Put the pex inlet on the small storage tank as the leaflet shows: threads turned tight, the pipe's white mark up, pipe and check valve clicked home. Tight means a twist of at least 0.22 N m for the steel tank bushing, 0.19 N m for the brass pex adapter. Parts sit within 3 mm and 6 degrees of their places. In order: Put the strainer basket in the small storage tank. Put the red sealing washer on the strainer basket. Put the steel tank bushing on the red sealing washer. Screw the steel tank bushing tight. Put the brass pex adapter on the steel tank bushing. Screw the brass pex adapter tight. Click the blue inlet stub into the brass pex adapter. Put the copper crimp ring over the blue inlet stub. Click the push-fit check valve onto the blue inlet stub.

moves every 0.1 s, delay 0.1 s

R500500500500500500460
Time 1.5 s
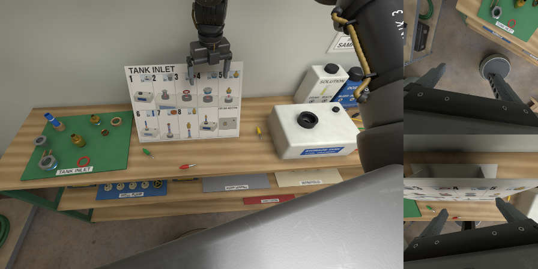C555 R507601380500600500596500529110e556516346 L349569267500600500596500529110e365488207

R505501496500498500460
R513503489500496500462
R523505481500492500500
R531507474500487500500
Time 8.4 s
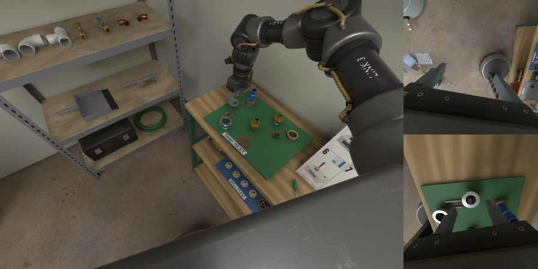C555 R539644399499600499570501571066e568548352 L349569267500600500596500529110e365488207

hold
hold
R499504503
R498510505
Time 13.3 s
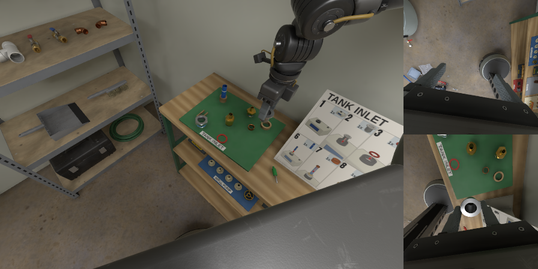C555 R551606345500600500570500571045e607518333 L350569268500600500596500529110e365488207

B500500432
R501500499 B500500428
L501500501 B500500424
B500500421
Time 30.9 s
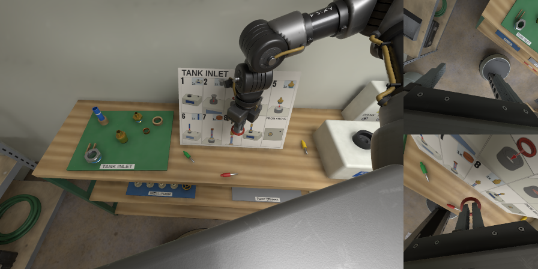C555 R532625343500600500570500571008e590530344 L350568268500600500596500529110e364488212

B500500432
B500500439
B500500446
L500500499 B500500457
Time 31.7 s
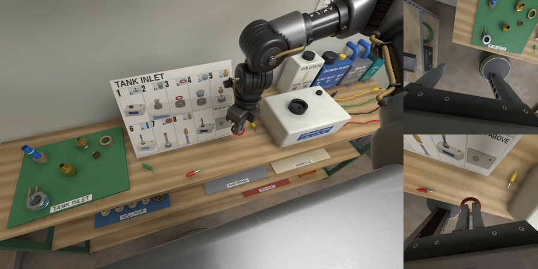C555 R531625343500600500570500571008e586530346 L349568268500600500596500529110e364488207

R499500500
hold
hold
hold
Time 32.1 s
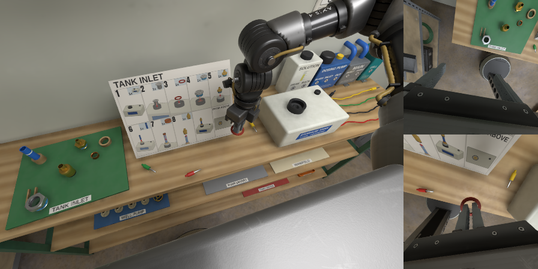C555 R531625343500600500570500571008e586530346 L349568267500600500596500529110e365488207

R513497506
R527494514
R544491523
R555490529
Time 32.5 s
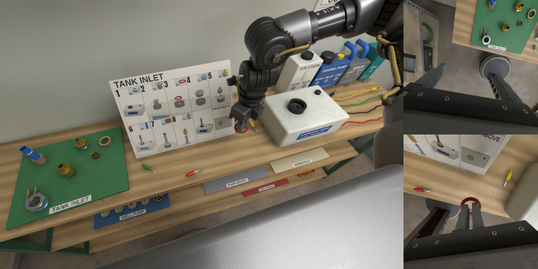C555 R536624346500600500570500571008e592530344 L350569268500600500596500529110e365488207

R560489531e548497475
R562488532e543497474
R561487532e538498475
R560488532e531501478
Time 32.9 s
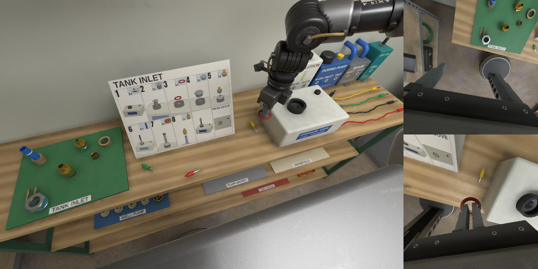C555 R563619360500600499570501571008e615530332 L349568267500600500596500529110e364488207

R560492532e524502482
R559498531e517504487
R550508527e510506493
R537518520
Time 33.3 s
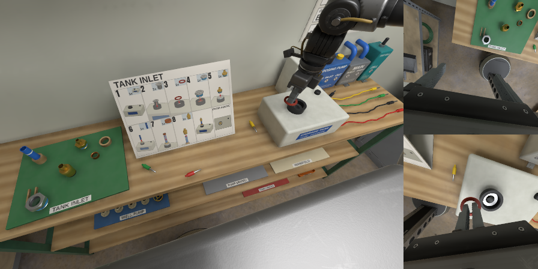C555 R587617372499600499570501571008e622531326 L349568268500600500596500529110e364488207

R521522512
R508520505
R501513501
hold
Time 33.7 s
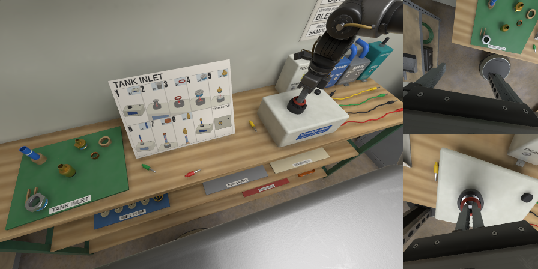C555 R595624376500600499570501571008e623534327 L349568267500600500596500529110e365488207

hold
hold
hold
R500501500
R499503500
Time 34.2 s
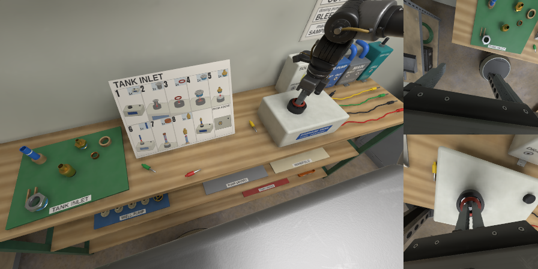C555 R595625376500600500570500571008e623535327 L349568268500600500596500529110e365488207

R499505500
R500505500
R500506500
R500506500
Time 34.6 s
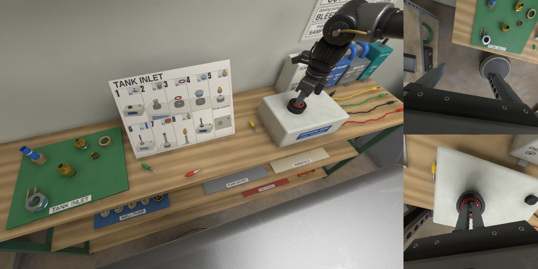C555 R595627376500600499570500571008e623536327 L349568267500600500596500529110e365488207

R500507500
R500507500
R500506500
R500505500
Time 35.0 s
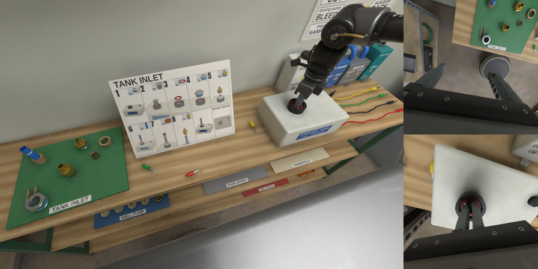C555 R594630376500600499570500571008e622537327 L349568267500600500596500529110e365488207

R500503500
hold
hold
R500500500500500500495
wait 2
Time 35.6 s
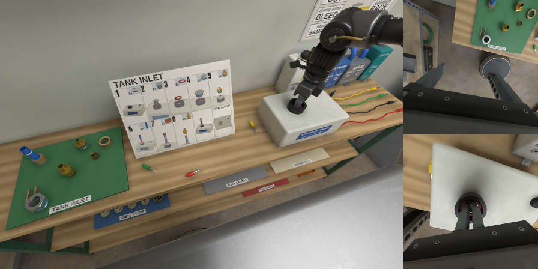C555 R595631376500600499570500571008e622538328 L349568268500600500596500529110e365488207

hold
hold
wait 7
R500488499
R498475499
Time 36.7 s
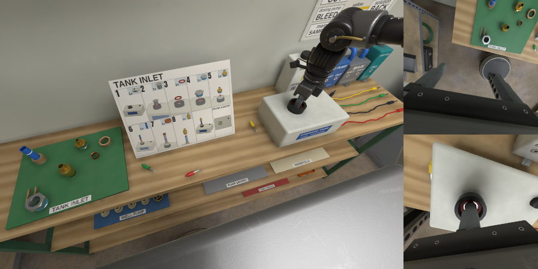C555 R595631376500600500570500571000e622538328 L349568268500600500596500529110e365488207

R490464495501498500500
R479461490500497500540e499479496
R464466483500496500540e493479501
R453475478499496500540e488484506
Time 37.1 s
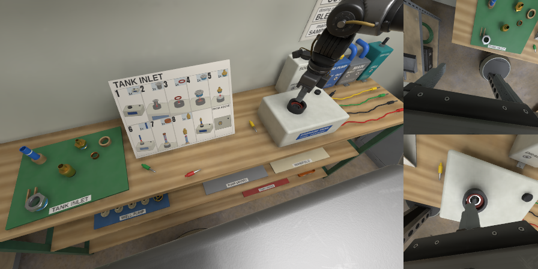C555 R589617373500600500568500573000e622530326 L349568268500600500596500529110e364488207

R445484474499495500540e482483510
R443490473499495500540e475479513
R442495472500495500540e469481516
R442499472499495500528e466487519
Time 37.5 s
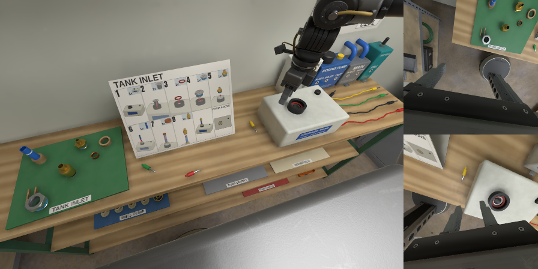C555 R567610363501600500563499578055e613523331 L349568267500600500596500529110e365488207

R442501472499495501500e462491520
R444501473499496501500e459492519
R451501476499497500500
R459500480499497501500
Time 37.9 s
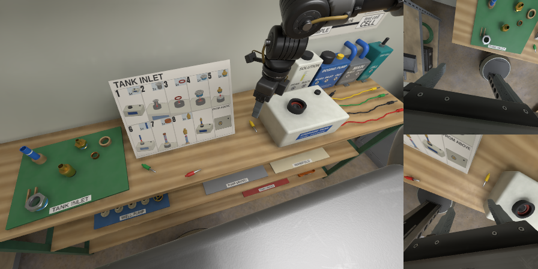C555 R544610352501600500558499581076e597519339 L349568267500600500596500529110e365488207

R470500486500498501500
R481501490
R490500495
hold
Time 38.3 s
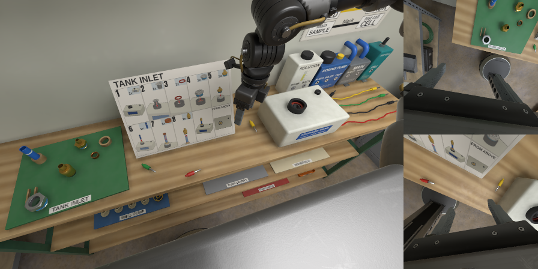C555 R533610347500600500556499583076e589518342 L349568268500600500596500529110e365488207

hold
R500500500
hold
B500500502
R500500500500499500500 B500500509
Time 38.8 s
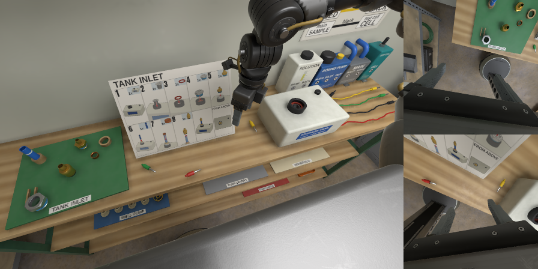C555 R532610347500600500556500583076e589518342 L349568268500600500596500529110e365488207

B500500520
L499500499 B500500531
B500500540
R498500500 L499500498 B500500549
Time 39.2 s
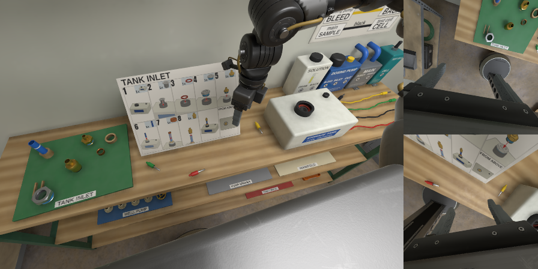C555 R532610347500600500556500583076e588518341 L349568267500600500596500529110e364488207

L500500498 B500500557
B500500564
B500500569
R499499499 B500500575
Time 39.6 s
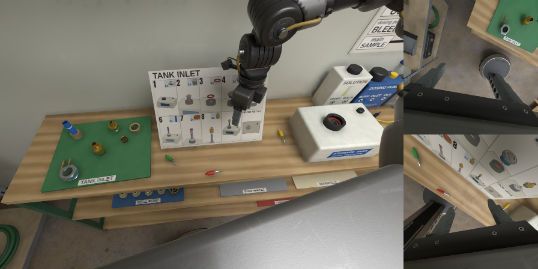C555 R532610347500600500556500583076e585518344 L349568267500600500596500529110e365488203

L499500499 B500500578
B500500579
B500500580
B500500580
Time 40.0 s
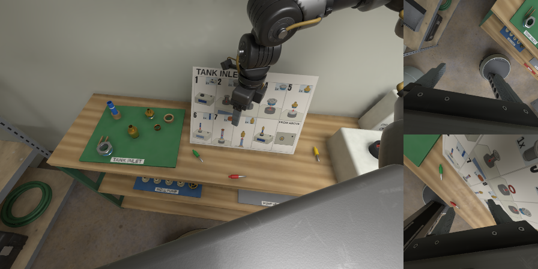C555 R532610347500600500556500583076e585518344 L349568267500600500596500529110e365488202

B500500576
B500500573
R501500500 B500500568
B500500561
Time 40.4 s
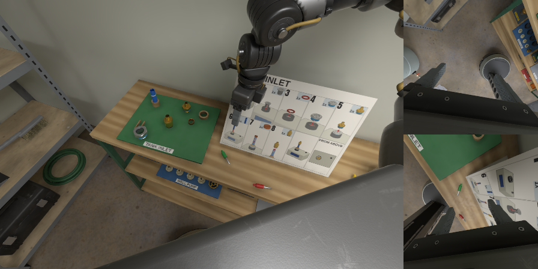C555 R532610347500600500556500583076e585518344 L349568267500600500596500529110e365488203

B500500554
L502499501 B500500546
R501500500 B500500535
B500500526
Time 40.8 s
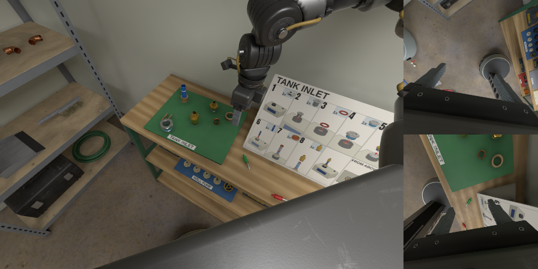C555 R532610347500600500556500583076e587518343 L349568267500600500596500529110e365488205

L501500501 B500500516
R502500500 L501500502
hold
hold
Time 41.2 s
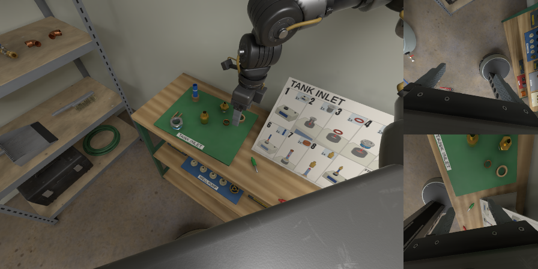C555 R532610347500600500556500583076e589518342 L350568267500600500596500529110e365488207

hold
hold
R498500501
R487504506500499500500
